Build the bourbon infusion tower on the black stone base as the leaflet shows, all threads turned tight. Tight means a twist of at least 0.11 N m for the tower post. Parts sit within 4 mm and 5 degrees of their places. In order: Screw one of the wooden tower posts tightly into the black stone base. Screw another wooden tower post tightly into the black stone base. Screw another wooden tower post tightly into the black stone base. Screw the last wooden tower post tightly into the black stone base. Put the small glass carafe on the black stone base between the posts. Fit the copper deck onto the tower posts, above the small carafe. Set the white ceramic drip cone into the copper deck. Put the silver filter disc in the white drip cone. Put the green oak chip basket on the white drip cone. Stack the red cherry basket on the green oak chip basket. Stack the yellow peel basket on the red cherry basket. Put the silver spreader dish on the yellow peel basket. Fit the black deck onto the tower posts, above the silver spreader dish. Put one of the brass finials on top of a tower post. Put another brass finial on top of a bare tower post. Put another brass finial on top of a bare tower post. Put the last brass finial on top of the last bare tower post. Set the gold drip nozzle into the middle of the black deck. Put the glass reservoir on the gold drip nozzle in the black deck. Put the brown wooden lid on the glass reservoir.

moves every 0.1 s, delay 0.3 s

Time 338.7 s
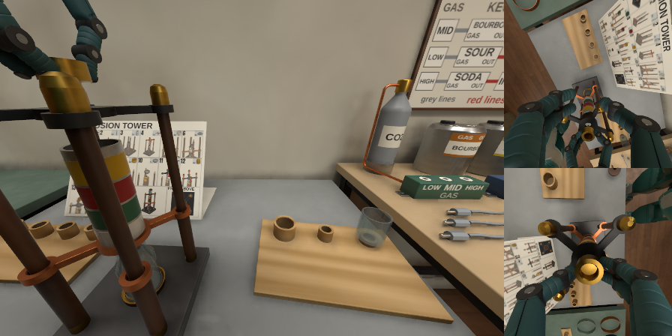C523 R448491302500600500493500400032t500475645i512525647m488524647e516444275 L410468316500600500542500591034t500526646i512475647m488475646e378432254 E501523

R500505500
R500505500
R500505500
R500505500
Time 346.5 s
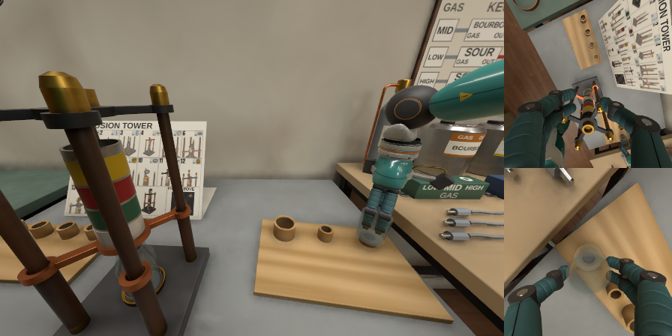C523 R567563329500600500434500425050t500466645i512534647m488533646e604479271 L410468316500600500542500591034t500526646i512475647m488475646e378432254 E501523

R497476499
R486465497501499500500
R473459494500498500500
R464455492500496500500
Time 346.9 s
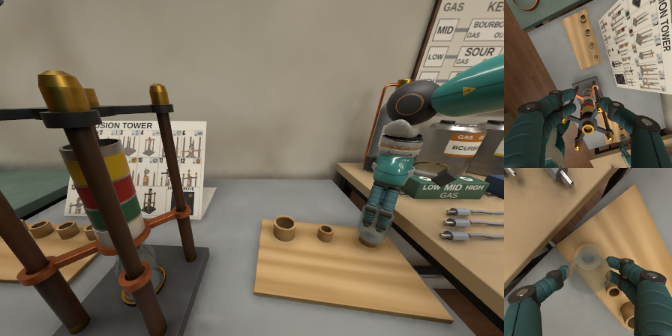C523 R567559329500600500434500425050t500466645i512534647m488533647e604477271 L410467316500600500542500591034t500526646i512475647m488475646e378432254 E501523

R458456490500495500500
R456458490500494500500
R455458490500493500500
R454459489499492500500
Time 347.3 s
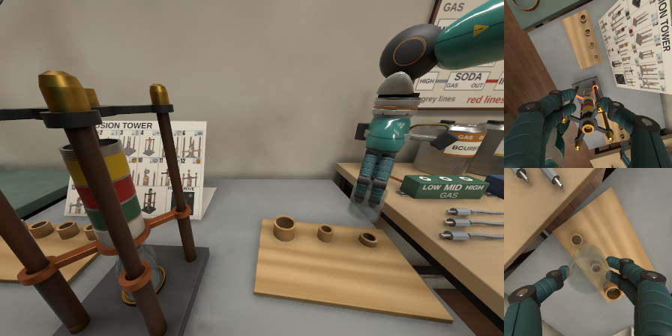C523 R554541326500600501438501422050t500466645i512534647m488533647e604469272 L410467316500600500542500591034t500526646i512475647m488475646e378432254 E501523

R453460489499491500500
R453460489500491500500
R453460489500491500500e468478511
R454460488500491500500e466477509
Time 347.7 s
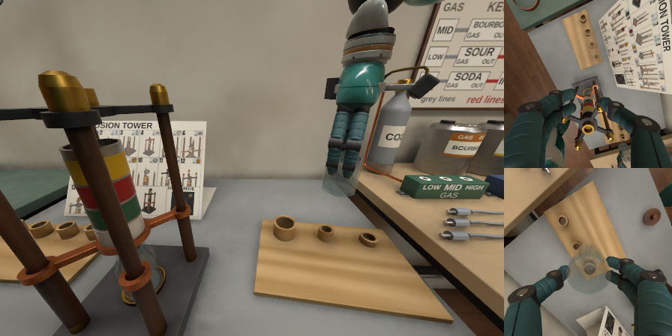C523 R534524321500600500446500416050t500466645i512534647m488533647e595461277 L410467316500600500542500591034t500526646i512475647m488475646e378432254 E501523

R454461488500491500500e464479508
R454461487500490500500e462480506
R454460487499490500500e460480504
R454459487500491501500e459478501
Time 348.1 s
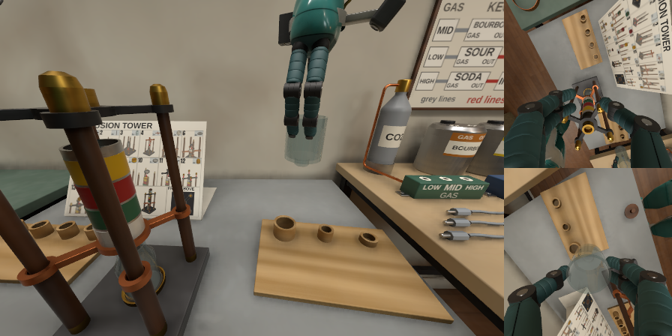C523 R514506316500600501459501409050t500466645i512534647m488533647e581452282 L410467316500600500542500591034t500526646i512475647m488475646e378432254 E501523

R454461486500491501500
R455461485500492500500
R454462486500492500500
R451465486500493500500
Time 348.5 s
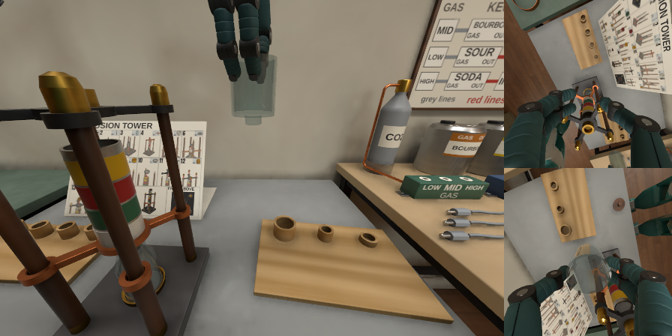C523 R494489311500600500472500404050t500466645i512534647m488533647e564443284 L410468316500600500542500591034t500526646i512475647m488475646e378432254 E501523

R448470486500494500500e443480482
R445478488500495500500e439483476
R445487491500496500500e436493473
R454502494
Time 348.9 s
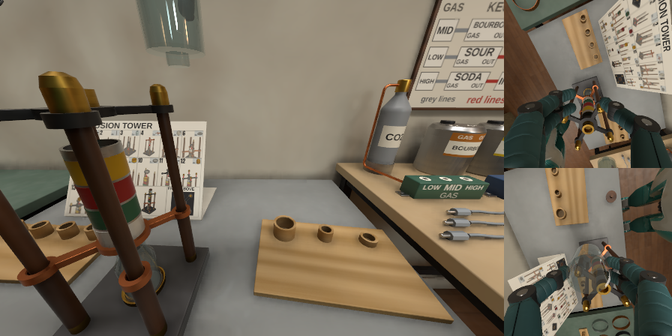C523 R473473305500600500483500401050t500466645i512534647m488533647e543434280 L410468316500600500542500591034t500526646i512475647m488475646e378432254 E501523

R466515497
R482522499
R494522500
R500514501
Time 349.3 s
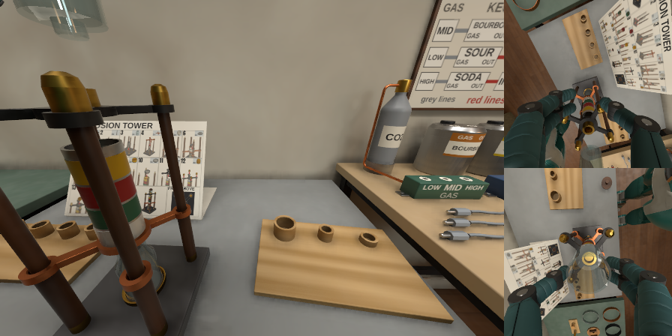C523 R452470302500600500488500401050t500466645i512534647m488533647e517431270 L410468316500600500542500591034t500526646i512475647m488475646e379432254 E501523

hold
R499500500500499500500
hold
hold
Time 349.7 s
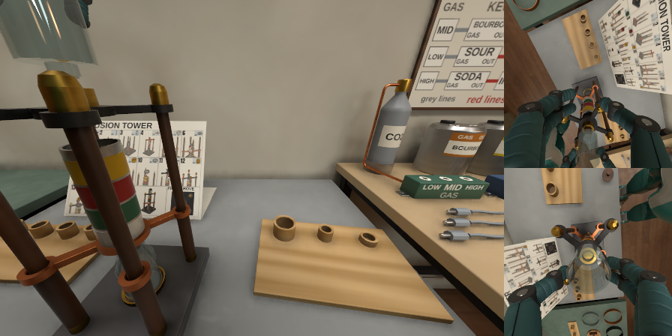C523 R449477302500600500488500401050t500466645i512534647m488533647e514435270 L410467316500600500542500591034t500526646i512475647m488475646e378432254 E501523

hold
R500501501500500501500
R498502501500500502500
R498504501
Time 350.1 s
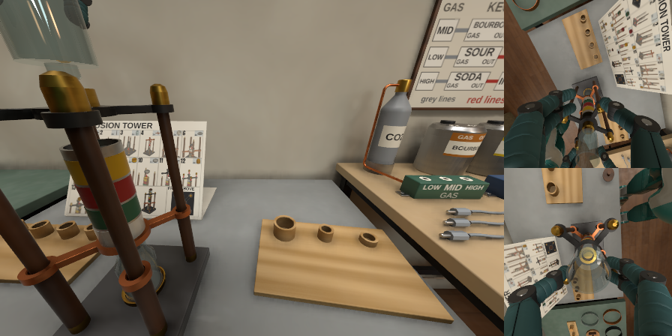C523 R448478302500600500489500401050t500466645i512534647m488533647e513436270 L410467316500600500542500591034t500526646i512475647m488475646e378432254 E501523

R500504500
R500505500
R500505500
R500506500
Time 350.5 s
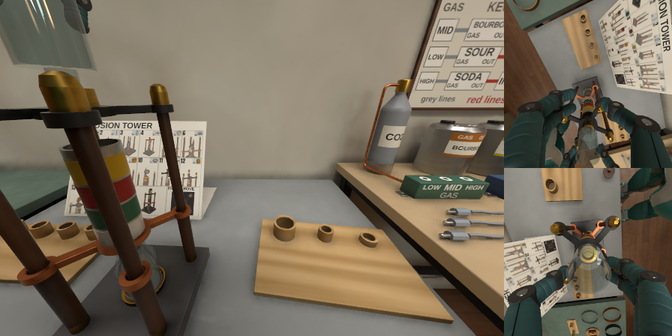C523 R448479302498600500489500401050t500466645i512534647m488533647e514436271 L410467316500600500542500591034t500526646i512475647m488475646e378432254 E501523

R500505500
R500505500
R500505500
hold
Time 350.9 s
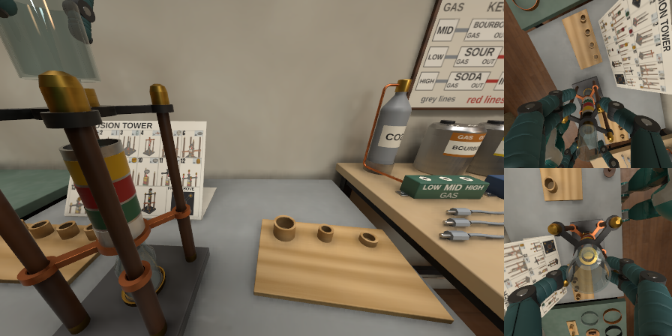C523 R448481302498600500489500401050t500466645i512534647m488533647e515437272 L410467316500600500542500591034t500526646i512475647m488475646e378432254 E501523

R500501500
hold
hold
hold
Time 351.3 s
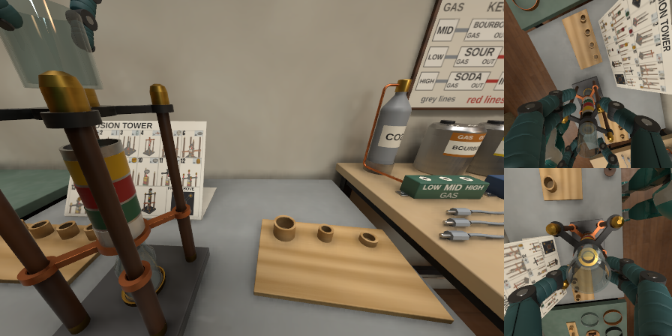C523 R448483302498600500489500401050t500466645i512533647m488533647e515438272 L410467316500600500542500591034t500526646i512475647m488475646e378432254 E501523

hold
R500501500
hold
R500500500
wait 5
Rt500511498m500491498
Rt500505499i500496499m500496499
R500499500t500499500i500501500m500501500
Rt500498500i500502500m500502500
R500498500t500497500i500503500m500503500
Rt500497500i500504500m500504500
R500497500t500493500i500508500m500508500
R500493500i500506500
R500488500t500495500
R500486500
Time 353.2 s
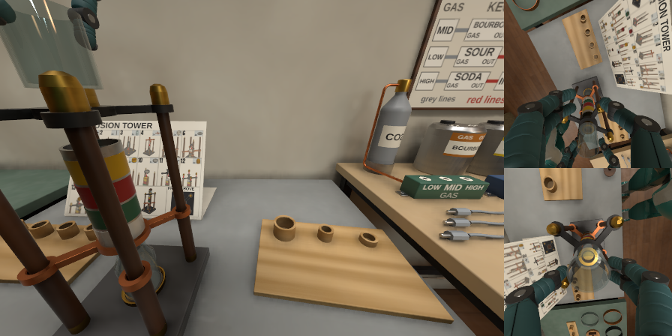C523 R448482302498600500489500401058t500462645i512538647m488537647e515438272 L410467316500600500542500591034t500526646i512475647m488475646e378432254 E501523

R500488499
R500494500
R500498500
hold
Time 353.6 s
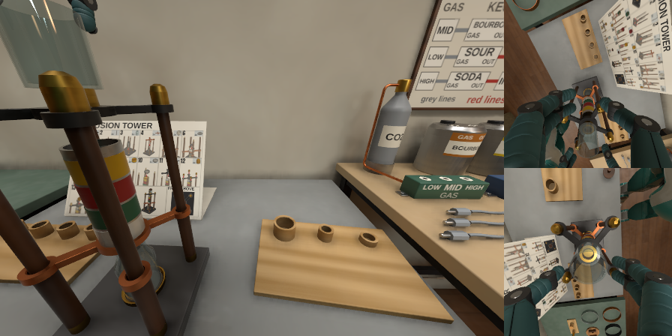C523 R448477302498600500489500401069t500456645i512542647m488543647e514436270 L410467316500600500542500591034t500526646i512475647m488475646e378432254 E501523

hold
R505493499t500505500i500496500m500496500
R511486497t500512500i500488500m500488500
R524488494t500512500i500488500m500488500
R535499491500500499500t500512500i500488500m500488500
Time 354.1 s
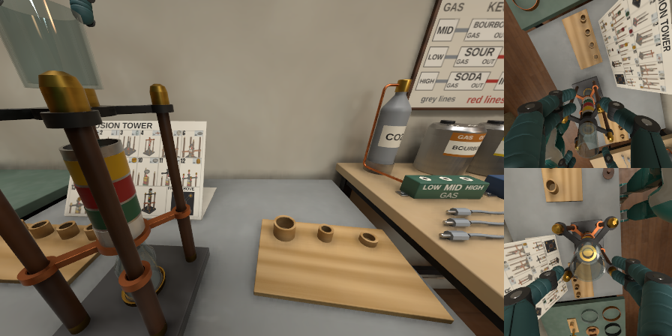C523 R448476302498600500489500401069t500456645i512542647m488543647e513435270 L410467316500600500542500591034t500526646i512475647m488475646e378432254 E501523

R543514491t500511500i500488500m500488500
R544528491500500500500t500503500i500497500m500497500
R543537492t500502500i500498500m500498500
R540540492t500502500i500498500m500498500
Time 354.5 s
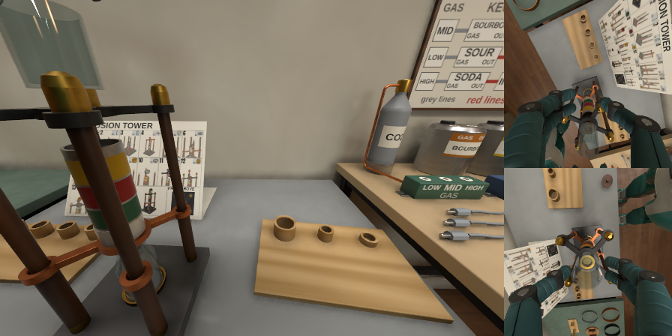C523 R455472300498600500489500401048t500467645i512532647m488533647e526431274 L410467316500600500542500591034t500526646i512475647m488475646e379432254 E501523

R538542493500499499500t500507499i500494499m500494499
R537544494500498499500t500501500i500499500m500499500
R536545494t500505499i500496499m500496499
R535545494499498500500t500499500i500499500m500499500
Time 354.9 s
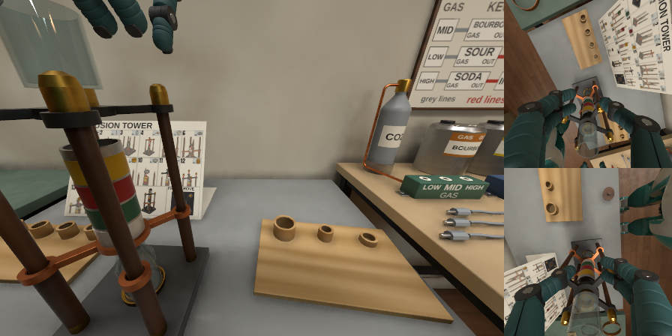C523 R476487295499600501488501401035t500474645i512525647m488526647e549436282 L410467316500600500542500591034t500526646i512475647m488475646e378432254 E501523

R535545495499498500500
R534546495500498499500
R533547494500498499500i500501500
R533547494500498500500
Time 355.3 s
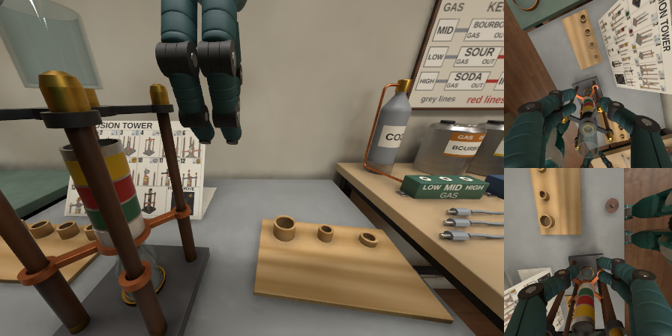C523 R492507292499600500491500400026t500478645i512521646m488522646e565445284 L410467316500600500542500591034t500526646i512475647m488475646e378432254 E501523

R533547494500498500500
R532548494500498500500
R531548494
R531548494500499500500e523523491
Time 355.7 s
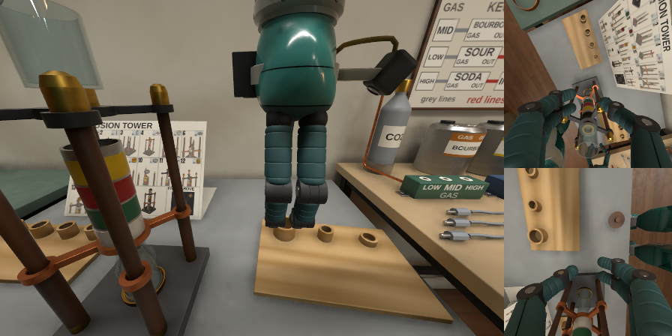C523 R506528289500600500494500400028t500477645i512522646m488522646e579456284 L410467316500600500542500591034t500526646i512475647m488475646e378432254 E501523

R529546494500498500500
R526541495
R521533496
R514523497
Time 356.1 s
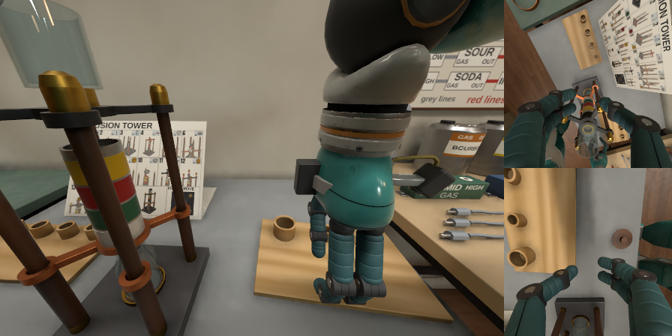C523 R520548286500600500496500400028t500477645i512522646m488522646e590467280 L410467316500600500542500591034t500526646i512475647m488475646e378432254 E501523

R508511499
R502503500
hold
hold
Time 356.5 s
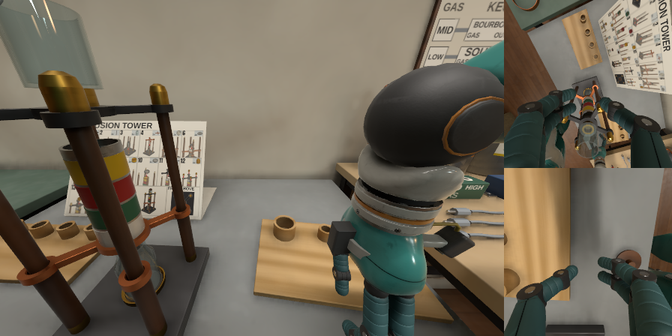C523 R529563284500600500497500400028t500477645i512522646m488522646e596475277 L410467316500600500542500591034t500526646i512475647m488475646e378432254 E501523

R500500500
hold
B500502497
B499506490
B497512479
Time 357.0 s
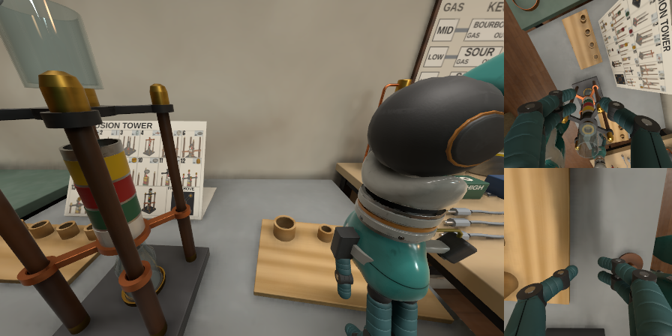C523 R530564284500600500497500400028t500477645i512522646m488522646e597475276 L410467316500600500542500591034t500526646i512475647m488475646e378432254 E501523

B495519468
B494525459
B494530452
B493533446
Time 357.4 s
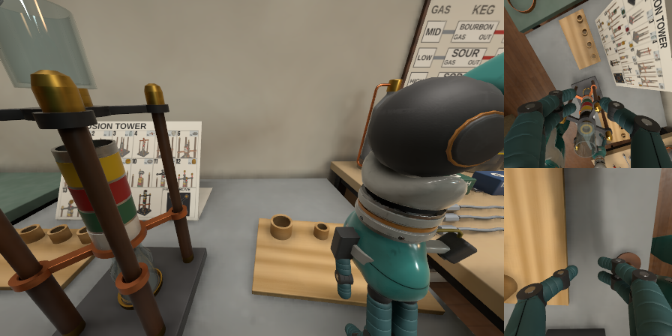C523 R530564284500600500497500400028t500477645i512522646m488522646e596475278 L410467316500600500542500591034t500526646i512475647m488475646e378432252 E501523

B493534443
B493535442
B494534443
B494532447
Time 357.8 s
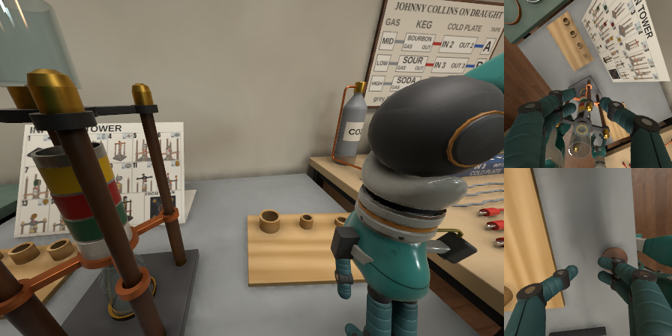C523 R530564284500600500497500400028t500477645i512522646m488522646e597475279 L410467316500600500542500591034t500526646i512475647m488475646e379432252 E501523

B494528453
B495523461
B496518470
B497512480
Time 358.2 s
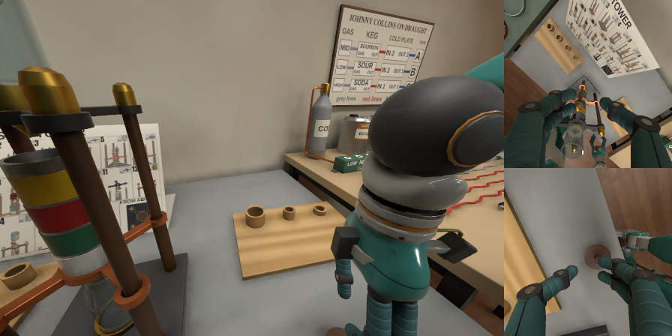C523 R530564284500600500497500400028t500477645i512522646m488522646e597475278 L410467316500600500542500591034t500526646i512475647m488475646e379432252 E501523

B499505491
hold
hold
hold
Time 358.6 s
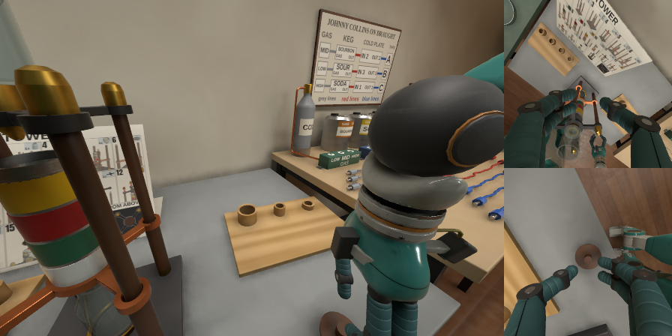C523 R530564284500600500497500400028t500477645i512522646m488522646e597475277 L410468316500600500542500591034t500526646i512475647m488475646e379432254 E501523

hold
hold
hold
hold
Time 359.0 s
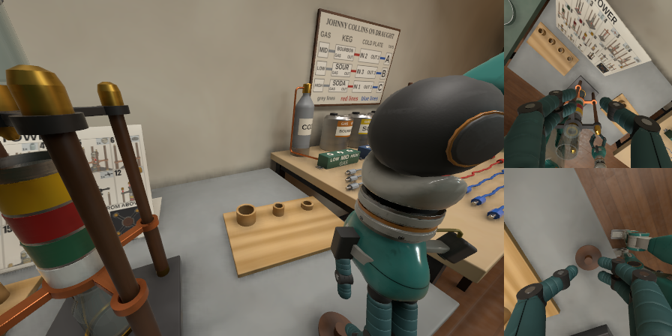C523 R530564284500600500497500400028t500477645i512522646m488522646e597475276 L410467316500600500542500591034t500526646i512475647m488475646e378432254 E501523

R497504499
R494508498
R496511498
R500513500
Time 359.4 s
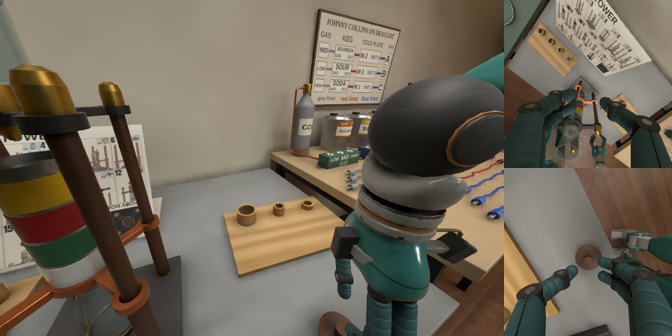C523 R530564284500600500497500400028t500477645i512522646m488522646e597475276 L410467316500600500542500591034t500526646i512475647m488475646e378432254 E501523

R501509501500499500500
hold
hold
hold
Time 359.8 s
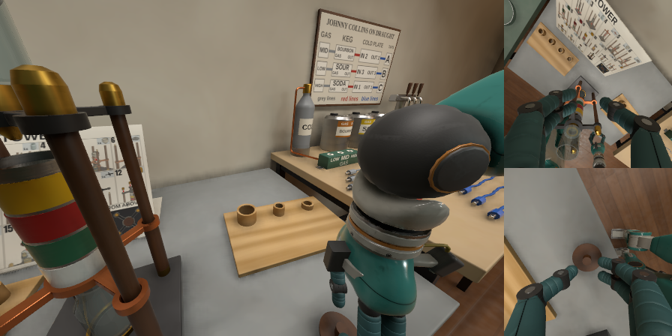C523 R529569284500600500497500400028t500477645i512522646m488522646e595479277 L410467316500600500542500591034t500526646i512475647m488475646e378432254 E501523

hold
R500507501
R500514503
R500517502
R500515501
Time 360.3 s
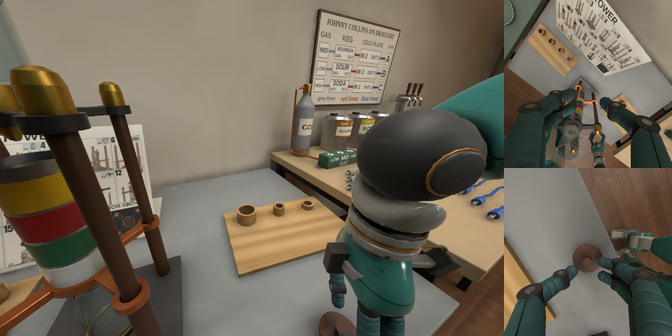C523 R529569284500600500498500400028t500477645i512522646m488522646e595479277 L410467316500600500542500591034t500526646i512475647m488475646e378432254 E501523

R500509500
hold
hold
R501501500t500503500i500497500m500497500
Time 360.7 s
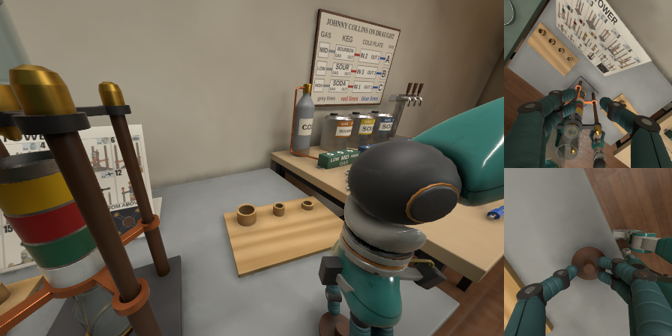C523 R529576285500600500498500400028t500477645i512522646m488522646e594483277 L410467316500600500542500591034t500526646i512475647m488475646e378432254 E501523

Rt500504500i500496500m500496500
Ri500496500m500496500
Rt500504500i500496500m500496500
Rt500504500i500496500m500496500
Ri500496500m500496500
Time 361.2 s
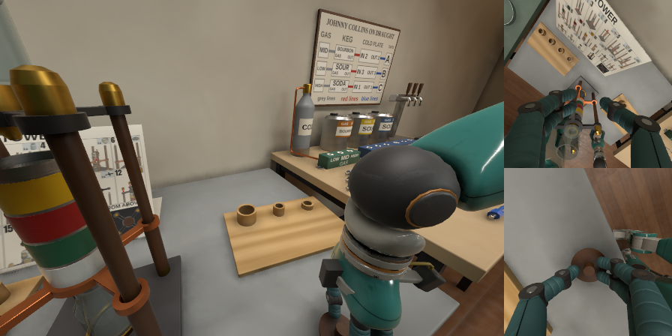C523 R529576285500600500498500400023t500479645i512520646m488519646e594484277 L410467316500600500542500591034t500526646i512475647m488475646e378432254 E501523

Rt500504500i500496500m500496500
Rt500504500i500496500m500496500
Ri500496500m500496500
Rt500504500i500496500m500496500
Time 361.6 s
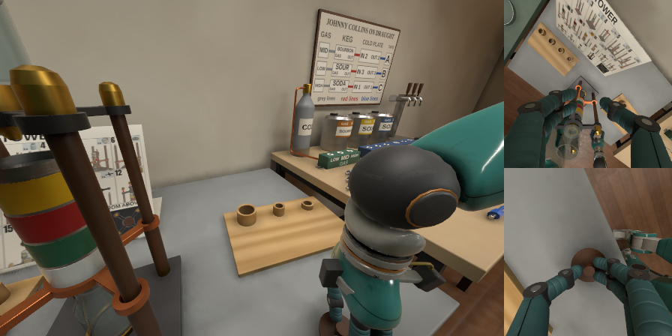C523 R529576285500600500498500400015t500483645i512516646m488515646e594484277 L410467316500600500542500591034t500526646i512475647m488475646e378432254 E501523

Rt500499500i500501500m500495500
Rt500501499i500499499m500499499
Rt500505498i500496498m500497498
Rt500508497i500494498m500497498
Rt500506498i500495499
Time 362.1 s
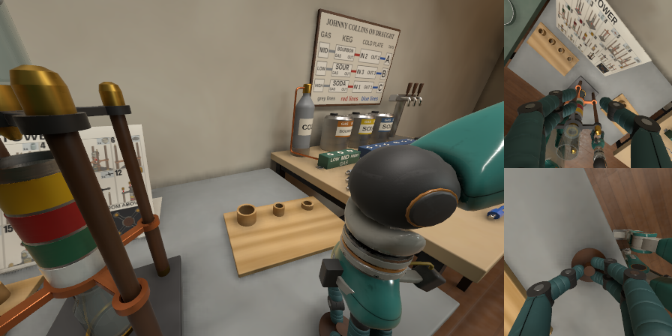C523 R529576285500600500498500400009t500486645i512513647m488510647e594484277 L410467316500600500542500591034t500526646i512475647m488475646e378432254 E501523

hold
E512500
E537500
E571500
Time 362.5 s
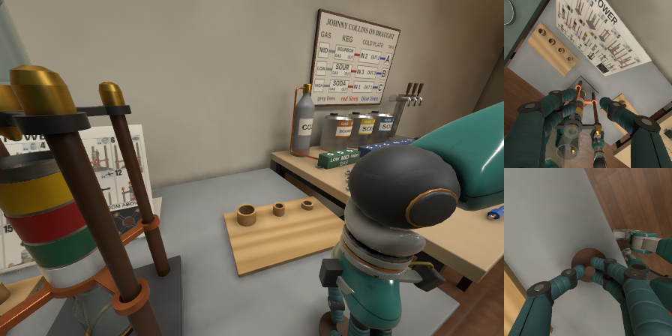C523 R529576285500600500498500400006t500488645i512512646m488510646e594484277 L410467316500600500542500591034t500526646i512475647m488475646e378432254 E501523

E602500
E622500
E625500
E611500
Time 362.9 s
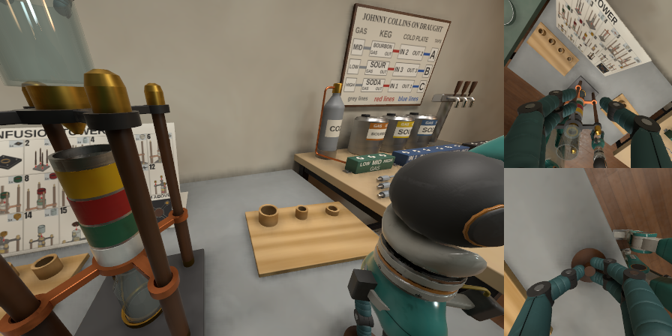C523 R539576278500600500480500402006t500488645i512511646m488510646e601484258 L427467330500600500558500581034t500526646i512475647m488475646e385432275 E512523

E582500
hold
hold
hold
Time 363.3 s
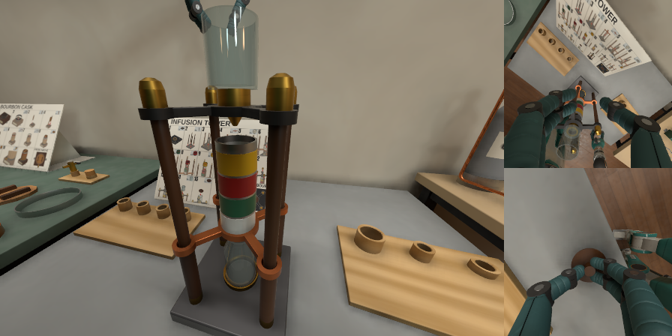C523 R557576251500600500434500424006t500488645i512511646m488510646e602484203 L486467350500600500591500542034t500526646i512475647m488475646e421432323 E541523

hold
hold
hold
hold
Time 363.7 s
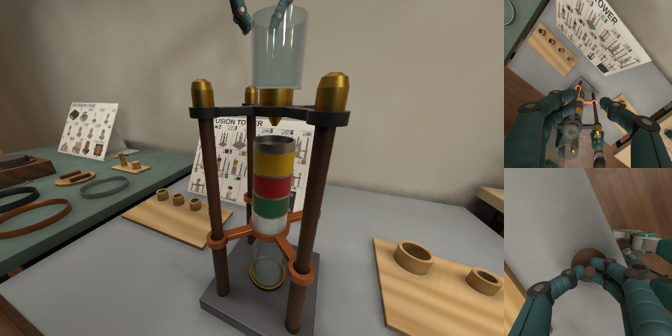C523 R559576244500600500426500432006t500488645i512511646m488510646e598484191 L499467351500600500595500532034t500526646i512475647m488475646e432432331 E547523

R500491501
R499479502
R495466507e502477505
R489457513t500505498i500495498e500473512
R486451518t500506498i500494498m500496499e497472516
R484449522e495472519
